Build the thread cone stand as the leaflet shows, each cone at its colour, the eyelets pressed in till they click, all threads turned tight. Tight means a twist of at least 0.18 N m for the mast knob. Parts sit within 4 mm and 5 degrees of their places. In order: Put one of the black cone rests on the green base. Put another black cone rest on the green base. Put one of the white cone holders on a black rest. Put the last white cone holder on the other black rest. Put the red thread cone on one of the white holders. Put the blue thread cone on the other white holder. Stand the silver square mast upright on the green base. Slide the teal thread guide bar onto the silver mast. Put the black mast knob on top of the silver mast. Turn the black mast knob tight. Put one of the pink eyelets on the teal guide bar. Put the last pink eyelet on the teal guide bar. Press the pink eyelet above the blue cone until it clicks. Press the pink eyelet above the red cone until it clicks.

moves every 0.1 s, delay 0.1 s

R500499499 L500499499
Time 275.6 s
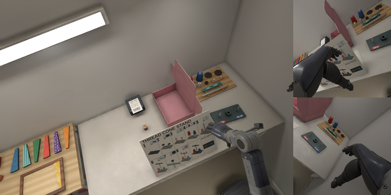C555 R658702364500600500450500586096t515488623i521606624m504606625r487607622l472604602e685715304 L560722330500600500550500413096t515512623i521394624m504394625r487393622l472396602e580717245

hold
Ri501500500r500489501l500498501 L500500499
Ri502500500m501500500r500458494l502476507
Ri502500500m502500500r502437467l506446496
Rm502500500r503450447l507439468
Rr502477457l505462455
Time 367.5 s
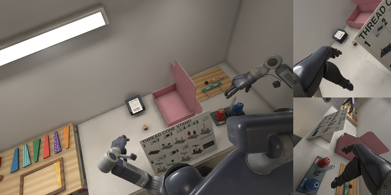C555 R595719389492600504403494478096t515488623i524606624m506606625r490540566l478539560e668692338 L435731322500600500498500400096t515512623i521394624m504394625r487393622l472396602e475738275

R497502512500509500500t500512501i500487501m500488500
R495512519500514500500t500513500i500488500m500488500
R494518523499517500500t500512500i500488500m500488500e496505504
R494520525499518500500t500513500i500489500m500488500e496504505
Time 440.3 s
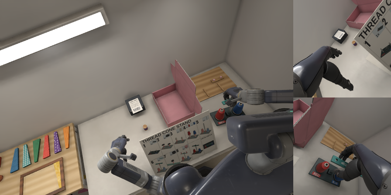C555 R585729383500600500476500597037t515521624i524573625m507573626r490540566l478539560e669665344 L435731322500600500498500400096t515512623i521394624m504394625r487393622l472396602e475738275

R515491507e507488481
R523496511
R523499510
R518500507500498500500t500501500m500499500
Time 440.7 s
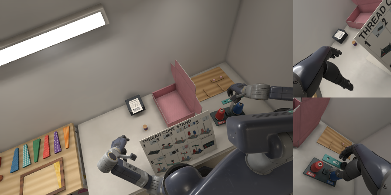C555 R592726387500600500477500597037t515521624i524573625m507573626r490540566l478539560e672661337 L435731321500600500498500400096t515512623i521394624m504394625r487393622l472396602e475737275

R509500504499486500500t501507499i500497500m500496499l501500499
R502500501499473500500t500502500i500498500m500497500l501500500e502481480
R500500499500468500500t501508499i500496500m500496499r500500499l500501499e500475484
R501499499501469500500t500498500i500499500m499500500r500500501l500500501
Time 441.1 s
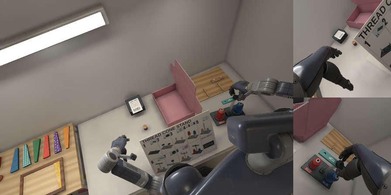C555 R595726388500600499447501585030t515525624i524570625m507570625r490540566l479539559e674654327 L435731322500600500498500400096t515512623i521394624m504394625r487393622l472396602e475737275

R501499499501469500500m500501500
R501499499500467500500i500501500r500500501l500500501e506539499
R500499499500464501500e505557504
R500500498500460501500
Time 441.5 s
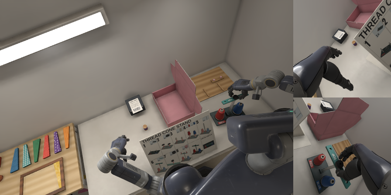C555 R595726389500600500413500550032t515523624i524570625m507571625r490540567l479539560e676666326 L435731322500600500498500400096t515512623i521394624m504394625r487393622l472396602e475737275

R500500498500456500500
R499500499500452499500e490518536
R499500499500451500500
R499499499500451500500e482504544
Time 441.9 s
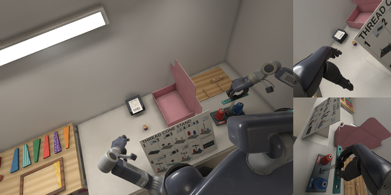C555 R595726389500600499401500483032t515523624i524570625m507571625r490540567l479539560e671677340 L435731322500600500498500400096t515512623i521394624m504394625r487393622l472396602e475737275

R500499499500451500500e479496544
R500499499501453500500t500504500i500495500m500495500e476489543
R500500498500462500500
R500500498500473499500t500504500i500495500m500495500
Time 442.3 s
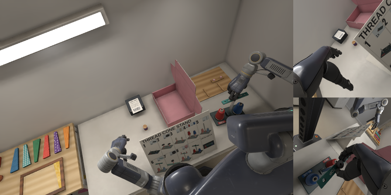C555 R595726389499600500429499429028t515525624i524568625m507568625r490540567l479539560e664675353 L435731322500600500498500400096t515512623i521394624m504394625r487393622l472396602e475737275

Rt500503500i500495500m500495500e492496511
R501499499t500503500i500495500m500495500
Rt500499500i500499500m500498500
R501500499500501500500t500508498i499497498m500497498r500500499l500500499
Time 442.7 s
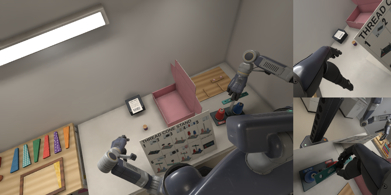C555 R595726389500600500442500418023t515526625i524563626m507563626r490540567l479539560e660673358 L435731321500600500498500400096t515512623i521394624m504394625r487393622l472396602e475737275

R500500499500502500500t502520494i498492497m499493496r500500497l501500497
Rt503529490i498487496m499488495
R500499499500501500500i498487496m499488495r500500497l501501497
R500499499501504500500i498485495m500487495r500500497l501500497
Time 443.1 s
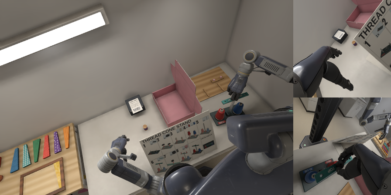C555 R595726389500600499441500419019t515529624i524563625m506563625r490540564l479539557e660673358 L435731322500600500498500400096t515512623i521394624m504394625r487393622l472396602e475737275

R501499499501513500500r500500497
R501499499500524500500r500500497l500500498e512501483
R501500498500533500500
R500500498500539500500r500500497l500500498e519501467
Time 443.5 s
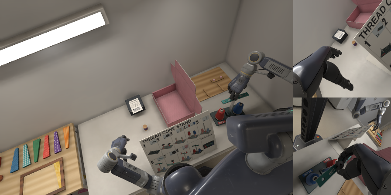C555 R595726389500600500418500443019t514529624i524563625m507563625r490540560l479540554e666674351 L435731322500600500498500400096t515512623i521394624m504394625r487393622l472396602e475738275

R500499499501542500500
R501500499501542500500t504527490r500501498l500501498e516496463
R500500499500542500500e515490463
R500499499500542500500
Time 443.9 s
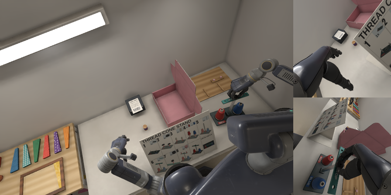C555 R595726389500600500400500502019t514529624i524563625m507563625r490540558l479540552e673672335 L435731321500600500498500400096t515512623i521394624m504394625r487393622l472396602e475737275

R500499499500542500500t505527490r499501499l500501499e507476472
R500499499501540500500
R500499499501536500500e498460488
R500500499500532500500r500501499e494453497
